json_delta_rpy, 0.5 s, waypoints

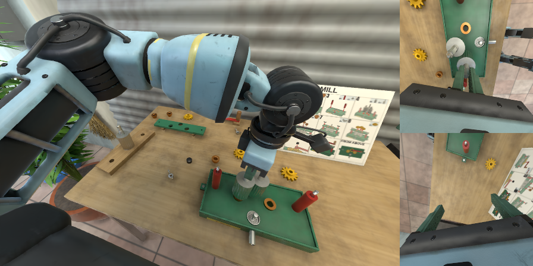R 491 -349 308, -1 -1 -100, 86 51 -1, 110. L 428 -42 177, 0 0 -100, -97 25 0, 12. Base. Head 17 41. Camera 210 25 475, 72 22 -66, 29 -96 0

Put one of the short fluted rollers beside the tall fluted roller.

{"right": {"position": {"x": -0.4, "y": 0.0, "z": 0.2}}, "left": {"position": {"x": -0.4, "y": -0.1, "z": -7.4}, "grip": 0.00}, "base": {"forward": 0.1, "left": 0.0, "turn_left": 0.0}}
